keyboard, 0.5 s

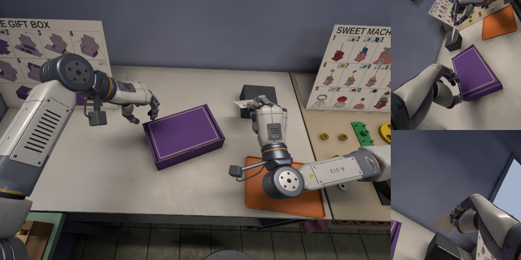R 177 443 335, -6 50 86, -4 -87 50, 0, tips 15 40 124, 24 50 125, 6 52 125, -10 40 58, -21 40 53. L -134 469 310, 0 100 0, -88 0 -48, 29, tips 15 -25 124, 23 -69 125, 6 -68 125, -10 -40 66, -21 -39 60. Camera 631, 2 87 50, 100 -3 0

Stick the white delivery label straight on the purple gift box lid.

R> a116 f1 s22 q8 little 0 1 -1
